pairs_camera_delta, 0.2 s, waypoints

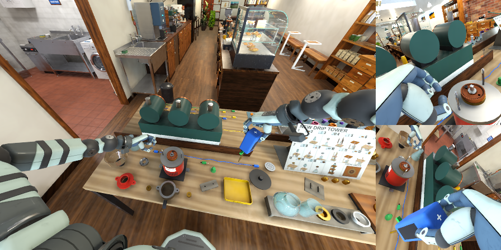R 243 35 474, 1 71 71, -72 -48 49, 35, tips 20 12 104, 19 61 105, 5 58 104, -8 32 49. L -175 114 655, 62 63 46, -44 77 -47, 3, tips 14 -28 91, 15 -51 92, 5 -37 62, -9 -34 55. Base. Head 10 45. Camera 1564, 0 -71 -71

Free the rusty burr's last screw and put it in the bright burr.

R: position x=+56 y=+11 z=-11 rotation rx=-0.1 ry=+3.5 rz=+3.5 grip=-15 thumb thumb_x=-1 thumb_y=+31 thumb_z=-9 index index_x=-1 index_y=-17 index_z=-5 middle middle_x=+0 middle_y=-13 middle_z=-5 ring ring_x=+0 ring_y=+0 ring_z=+0 | L: position x=+12 y=-2 z=+0 rotation rx=+4.9 ry=+1.1 rz=+8.8 grip=+1 thumb thumb_x=+0 thumb_y=+0 thumb_z=+0 index index_x=+0 index_y=+0 index_z=+0 middle middle_x=+0 middle_y=+0 middle_z=+0 ring ring_x=+0 ring_y=+0 ring_z=-1 | base forward=+0 left=+0 turn_left=+0.0
